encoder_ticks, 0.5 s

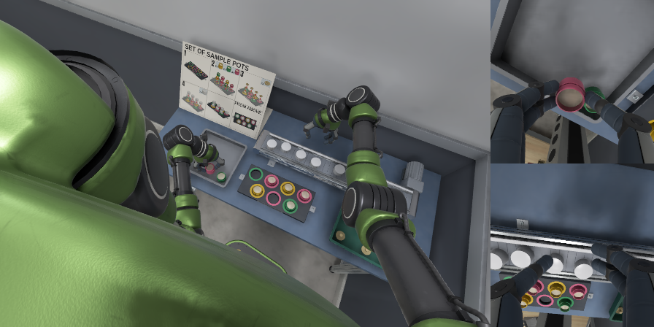R joints -20 41 46 40 -88 88, 636 59 151, 0 0 -100, 35 -94 0, 50, tips 0 -34 145, 12 33 147, -12 33 147. L joints 44 -14 107 40 -97 85, 333 365 66, 0 0 -100, 58 -82 0, 32, tips 0 24 145, 12 -25 146, -12 -25 146. Torso joints 824. Base. Camera 85 35 928, 36 23 -91, 55 -84 0
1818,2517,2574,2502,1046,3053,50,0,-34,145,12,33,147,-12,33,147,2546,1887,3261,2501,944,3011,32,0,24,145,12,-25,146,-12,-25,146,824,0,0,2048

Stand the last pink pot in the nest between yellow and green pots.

1818,2518,2573,2502,1047,3053,50,0,-35,146,12,33,147,-12,33,147,2265,1802,3361,2486,1110,3239,17,0,12,141,12,-14,143,-12,-14,144,824,0,0,2048
